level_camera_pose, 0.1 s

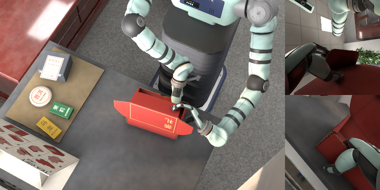R 149 1604 691, 2 100 3, -30 4 -95, 22, tips 13 22 105, 18 57 106, 3 57 105. L 125 1429 572, -100 0 -2, 2 74 -67, 38, tips 13 -16 104, 17 -69 106, 4 -64 105. Base. Camera 2420, 0 91 42, 100 0 0
R537901423502600503470504405022t500500500i500500500m500500500 L531857393400500498502574433038t500500500i500500500m500500500 B500500500

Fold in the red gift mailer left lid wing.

R537903423502600505470505405025i500504500 L530863392400501498502582443035t500501500i501507500m500501500
